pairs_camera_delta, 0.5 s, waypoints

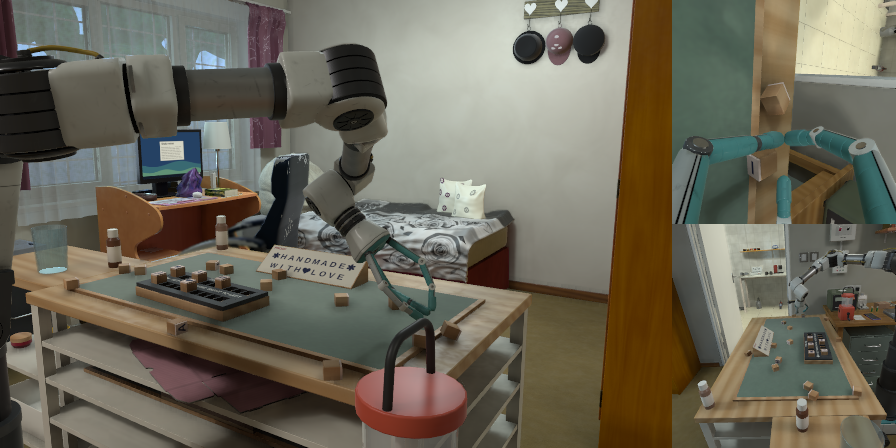R 168 156 1037, 64 73 -23, 28 -50 -82, 26, tips 0 -7 199, 6 3 200, -39 22 200. Base. Camera 398, 0 -99 -17

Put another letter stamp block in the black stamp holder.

position x=-10 y=+22 z=-12 rotation rx=+0.2 ry=-0.3 rz=+0.3 grip=-1 thumb thumb_x=+0 thumb_y=+1 thumb_z=+0 index index_x=+0 index_y=-1 index_z=+0 middle middle_x=-1 middle_y=+1 middle_z=+0 | base forward=+0 left=+0 turn_left=+0.0
